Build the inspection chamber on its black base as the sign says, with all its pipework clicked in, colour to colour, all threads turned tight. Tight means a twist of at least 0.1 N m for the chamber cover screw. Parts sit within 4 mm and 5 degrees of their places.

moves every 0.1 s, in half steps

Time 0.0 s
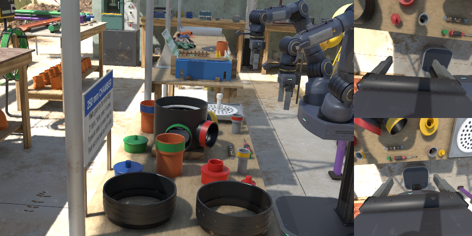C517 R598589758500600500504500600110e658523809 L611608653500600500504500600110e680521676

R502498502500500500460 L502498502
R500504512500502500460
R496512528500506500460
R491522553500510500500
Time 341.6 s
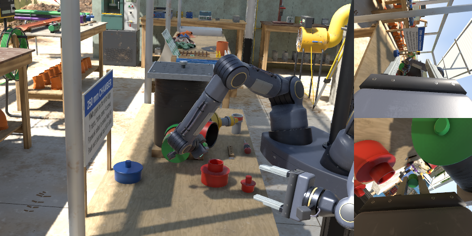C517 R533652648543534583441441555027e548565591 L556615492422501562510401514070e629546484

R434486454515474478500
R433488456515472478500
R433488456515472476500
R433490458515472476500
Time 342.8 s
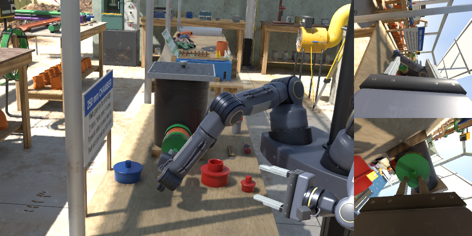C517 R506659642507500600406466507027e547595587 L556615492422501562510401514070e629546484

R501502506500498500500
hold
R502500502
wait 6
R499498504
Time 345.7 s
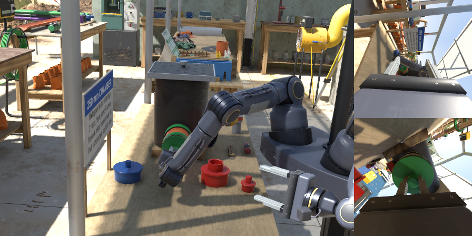C517 R506660652507499600406465506027e545594589 L557615492422501562510401514070e629546484

R506498547
R506498547
hold
hold
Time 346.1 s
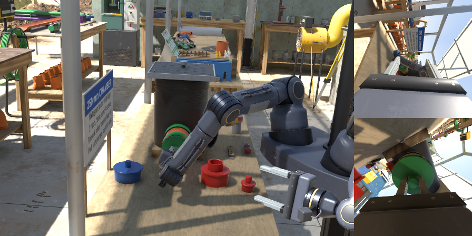C517 R506659652507499600406465506027e544594589 L557615492422501562510401514070e629546484

R504498529
R502500516
R501500506500500500500
R500500498
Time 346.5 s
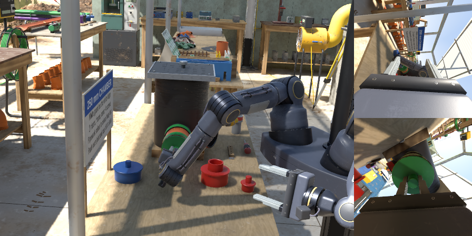C517 R506659652507499600406465506027e544594589 L556615493422501562510401514070e628546484

R500500498
hold
hold
R500500498500500498522
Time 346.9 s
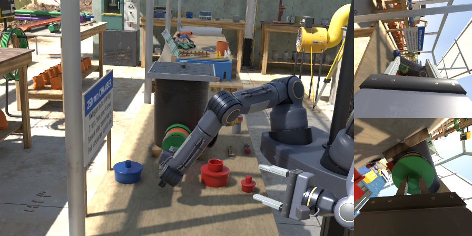C517 R506659652507499600406465506027e545594589 L556615493422501562510401514070e628546484

hold
hold
hold
hold
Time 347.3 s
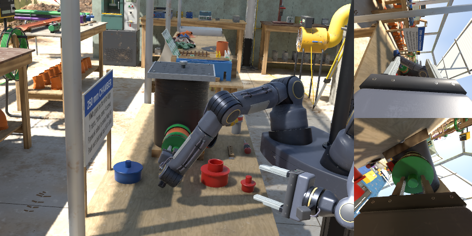C517 R506660651507499600406466506048e545594589 L556615492422501562510401514070e629546484

hold
hold
hold
R500500486
R498500469
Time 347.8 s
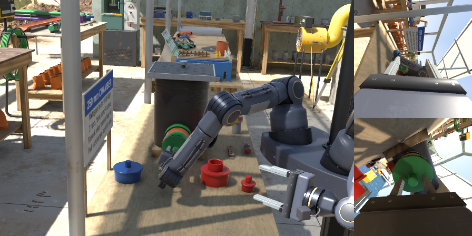C517 R506660649507499600406466506049e545595589 L556615492422501562510401514070e629546484

R496500453498500502500
R493498451495502503500
R485498464491502505500
R478498487485504508500
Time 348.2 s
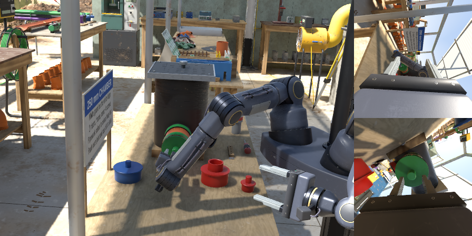C517 R504659640508503600407464508049e546595588 L556615492422501562510401514070e629546484

R465498503474506513500
R454496512465508517500
R441496514459510520500
R431496515452512524500
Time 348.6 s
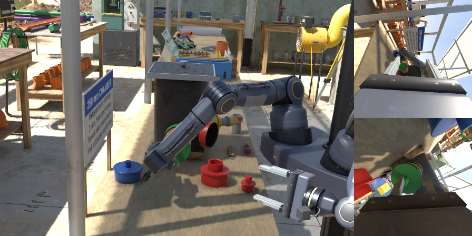C517 R493659642512529595413457525049e541587594 L556615492422501562510401514070e629546484

R427494514448514525500
R432492513446516525500
R434492509444518526500
R441492506444518525500
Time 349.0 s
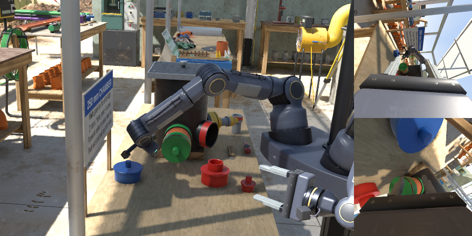C517 R479658644514565575426456551049e534575608 L556615492422501562510401514070e629546484

R445490502444518523500
R448488499445518521500
R454490496447518519500
R456488494445520519500
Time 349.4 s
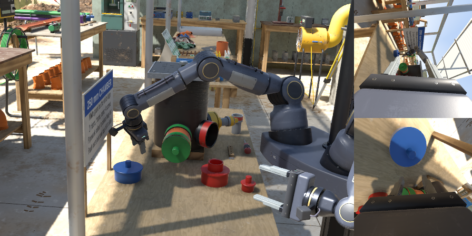C517 R468656643511590543440471574049e531566624 L556615492422501562510401514070e629546484

R461488492445520519500
R463486493449520517500
R467486493458516514500
R472488496464514511500
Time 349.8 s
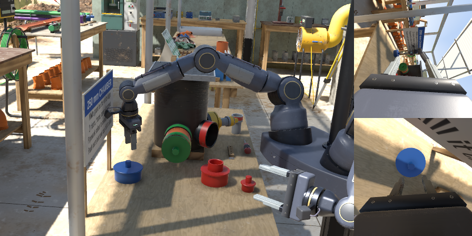C517 R461653642503599510452493588049e530562639 L556615492422501562510401514070e629546484

R482494498475510509500
R488496498485506506500
R496496497494502503500
R500498500
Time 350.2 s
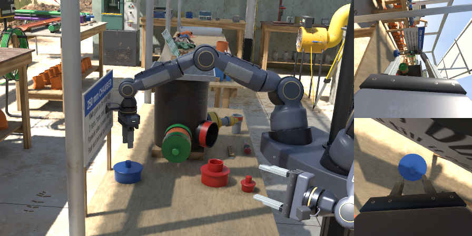C517 R458652641500600500456500590049e530562644 L556615492422501562510401514070e629546484

hold
hold
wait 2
R504498501
R504500499
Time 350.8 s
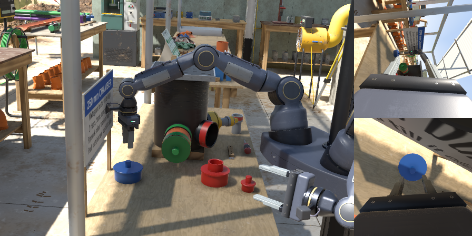C517 R458653641500600500456500590049e530562644 L556615492422501562510401514070e629546484

hold
hold
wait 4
R504516503
R504534503
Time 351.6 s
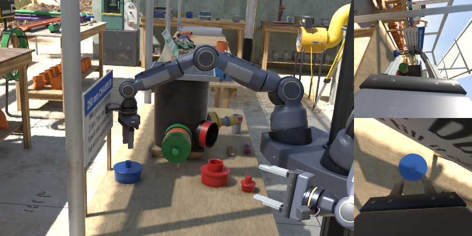C517 R459654641500600500456500590049e530562644 L556615492422501562510401514070e629546484

R504556501
R502566500
R502570500
R502566502
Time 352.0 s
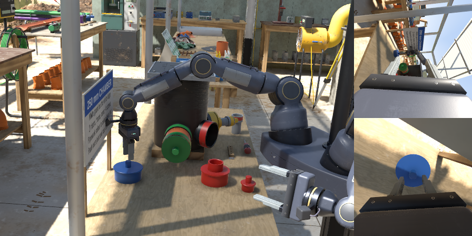C517 R459667641500600500456500590049e527570644 L556615492422501562510401514070e629546484

R502550500
R502534500
R502516500
hold
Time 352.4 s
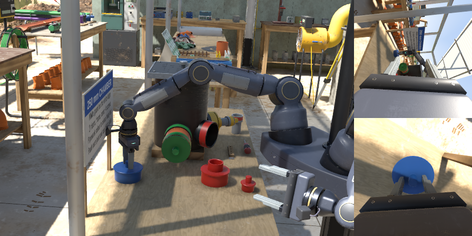C517 R459675641500600500456500590049e526575643 L556615492422501562510401514070e629546484

hold
hold
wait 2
R500498502
hold
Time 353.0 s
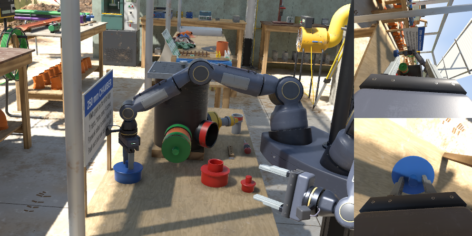C517 R459675641500600500456500590049e526575644 L556615492422501562510401514070e629546484

hold
hold
R502498500500500500460
R502498500500500500460
R502498500500500500460
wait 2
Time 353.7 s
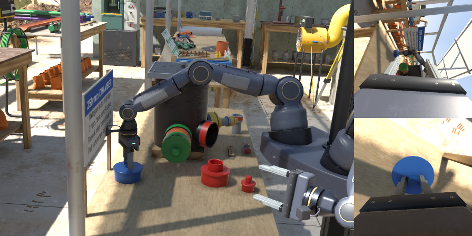C517 R459675641500600500456500590029e526576643 L556615492422501562510401514070e629546484

R502498502498500502464
hold
R502498502500500500500
hold
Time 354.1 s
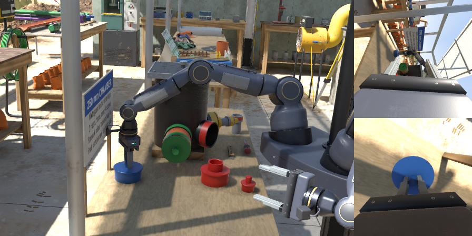C517 R459675641500600500456500590023e526575644 L556615492422501562510401514070e629546484

hold
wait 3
R502480500 L517498508
R502460500 L534498515
R510436501500502500500e513450494 L557498524
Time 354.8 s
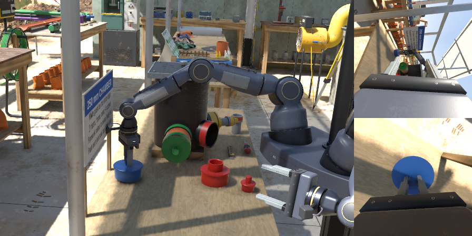C517 R459671641500600500456500590023e527573644 L559615494422501562510401514070e630545484

R522420505500504500500e521430497 L572498532
R533404507500506500500e532410502 L578498535
R543400512500510500500e539406508 L572498532
R547396513500512500500e546406506 L559498526
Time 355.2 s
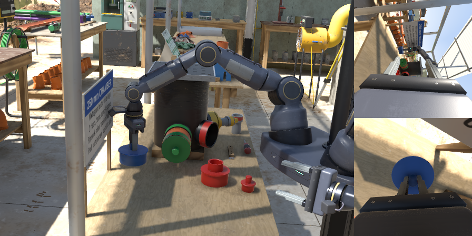C517 R465654643500600500460500592023e533555644 L574615500421501562510401514070e637541486

R551396513500510500500 L542498520
R551396513500510498500 L521500509
R549396513500510498500
R549398513500510498500
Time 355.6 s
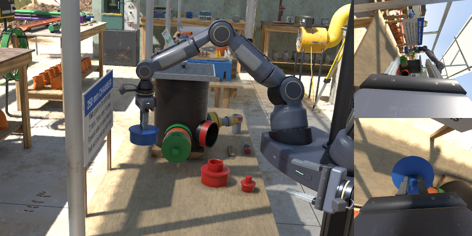C517 R475633645500600500467500594023e544537646 L579615503422501562510401514070e639540486

R549396513500512500500
R551394513500512500500
R549396513500510500500
R549398513500510498500
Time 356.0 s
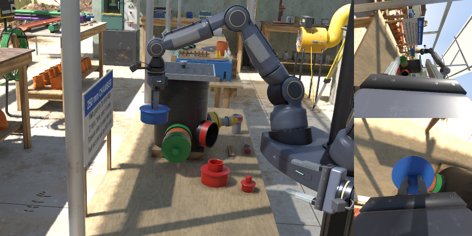C517 R485611648499600500475500597023e558524650 L579615503422501562510401514070e639540486

R549398513498512498500
R549396513500510500500
R549394513500510500500
R549396513500510500500
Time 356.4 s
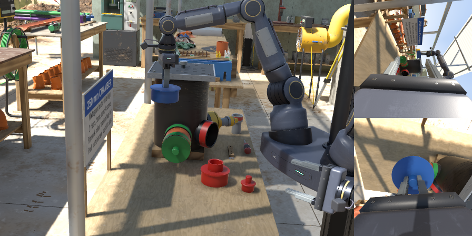C517 R494590650500600500482500598023e571517655 L579615503422501562510401514070e639540486

R549396513500512500500
R551396513500512500500
R549398513500510498500
R543408512500508498500
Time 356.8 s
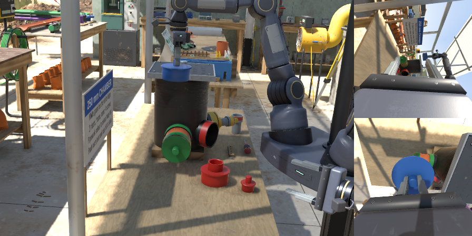C517 R504570652500600500490500599023e582513660 L579615503422501562510401514070e639540486

R537420509500508500500
R529440508500506500500
R521456507500504500500
R512478504
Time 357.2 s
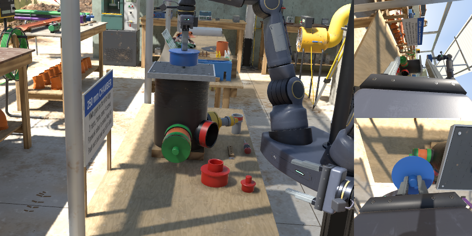C517 R510557654500600500494500600023e587512662 L579615503422501562510401514070e639540486

hold
hold
hold
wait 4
B500499500
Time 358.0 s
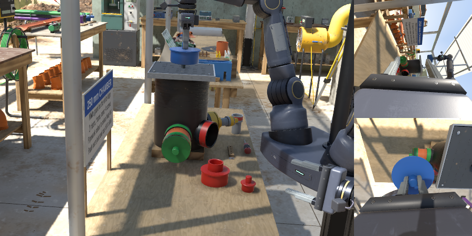C517 R511556654500600500494500600023e587512662 L579615503422501562510401514070e639540486

B498495498
L502498502 B496489496
B494482493
R501500506 B492475491
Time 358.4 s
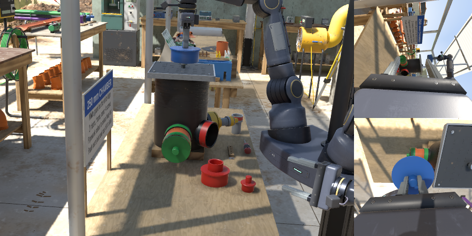C517 R511556661500600500496500600023e587512667 L577615509423501563510401514070e637540490

R499500506498502500500 B490470488
R501500504 B489465486
B487459484
B485454482
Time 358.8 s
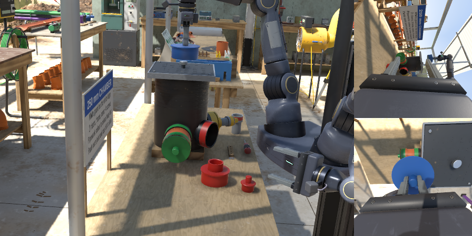C517 R512556682500600500501500600023e588512684 L572615527425501567511401513070e631540505

B483449480
B481446479
B479440477
B479438475
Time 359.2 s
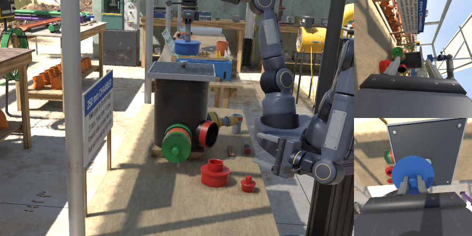C517 R515556715500600500507500600023e591512710 L565615556430501571512401513070e623540529

B478433473
B477431473
B476431473
B475429472
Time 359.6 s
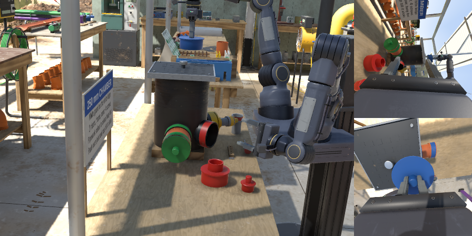C517 R521556754500600500515500599023e597512744 L559615593435501576513401512070e615540560

B475427471
B475426471
B474426471
B474426471
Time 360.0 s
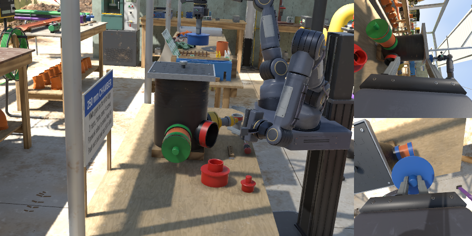C517 R532556796500600499523500597023e607512779 L556615632442501581513401511070e609540595

B475429472
B476429472
B477431473
L502498500 B478434474
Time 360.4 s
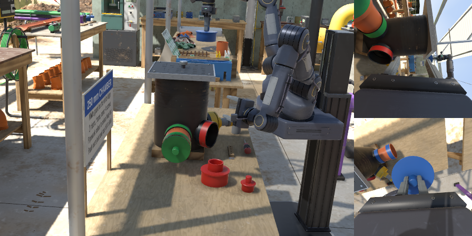C517 R545556835500600499531500595023e618512812 L556615669449501586514401510070e606540629

B479438475
B480441477
B481445478
B483449480
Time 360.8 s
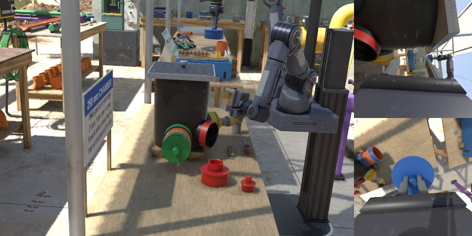C517 R559556866500600499537501593023e630512839 L559615700454501589515401509070e606540657

B485455482
B486459484
B488465486
B490469488
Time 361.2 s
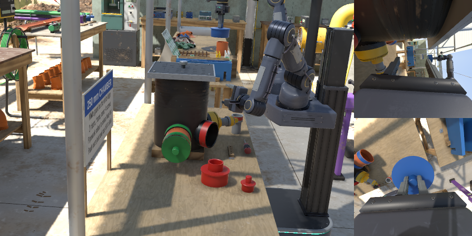C517 R569556887500600499541500591023e640512858 L561615721458501591515402508070e607540677

B492476491
B494482493
B496488495
hold
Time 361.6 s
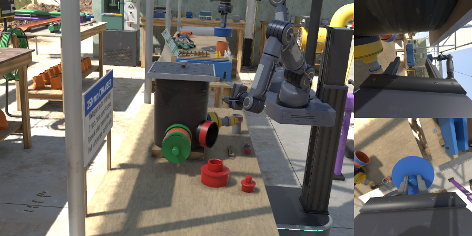C517 R573556895500600499543501590023e644512866 L563615729460501592515401508070e607540686

hold
hold
hold
hold
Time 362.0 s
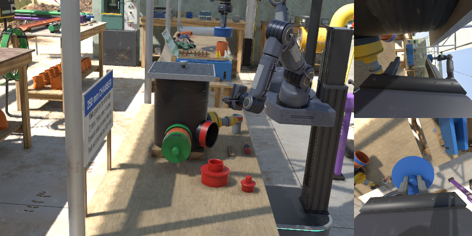C517 R573556895500600500543500590023e645512866 L563615729460501592515401508070e607540686

hold
hold
R495512489496500499500
R489528478490502497500
R479546463485502494500
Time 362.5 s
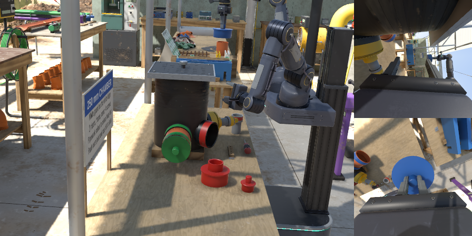C517 R572559893501600497543503590023e643512866 L563615729460501592515401508070e607540686

R470560451479502493500
R462576438473504492500
R459588432469504490500
R456590427467504489500
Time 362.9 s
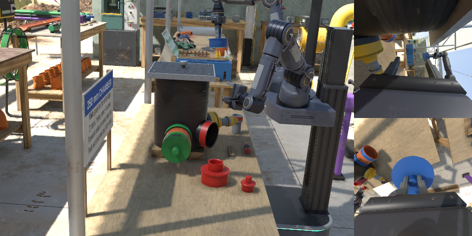C517 R564574881507597479546516588023e634514866 L563615729460501592515401508070e607540686

R456592425467504489500
R454592425467506489500
R454592427467506489500
R453588429467506491500
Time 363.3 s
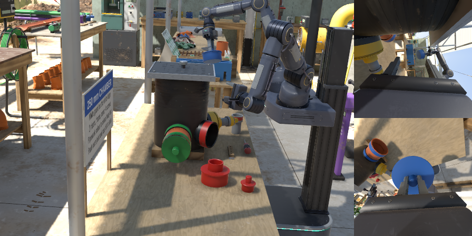C517 R555593866514589457551531580023e618520866 L563615729460501592515401508070e608540686

R454590427465506491500
R455588429463508491500
R454590427461508491500
R452590427461510492500
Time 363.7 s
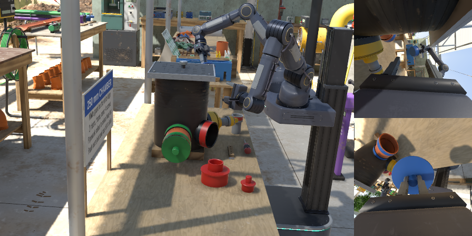C517 R545612851517574435557547567023e602533869 L563615729460501592515401508070e608540686

R450590426459512492500
R451588429457516492500
R449590430455518492500
R449586432455518492500
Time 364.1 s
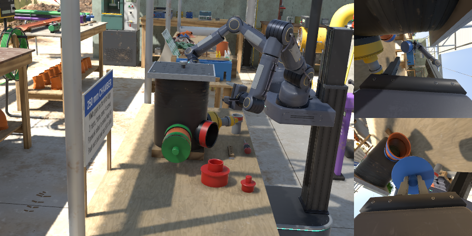C517 R534631836513550414566560545023e587554873 L563615729460501592515401508070e608540686

R451586433452520493500
R451586433450522493500
R452580439452522493500
R455574445457520492500
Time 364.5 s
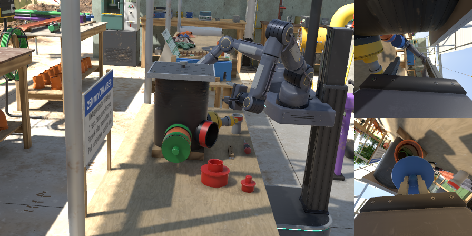C517 R524649822502518402574565513023e579583875 L563615729460501592515401508070e608540686

R464560457466516495500
R476542466478510497500
R488528472488506498500
R496512485
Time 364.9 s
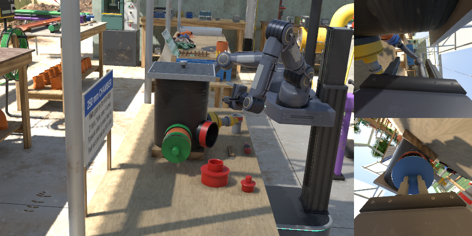C517 R518659815494501400577564496023e578604871 L563615729460501592515401508070e608540686

hold
hold
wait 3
R502496500498500502500
hold
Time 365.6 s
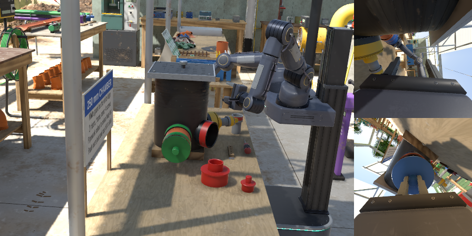C517 R518659814494500400577564495023e578604871 L563615729460501592515401508070e608540686

R502496500
hold
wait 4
R499500492
R496500485
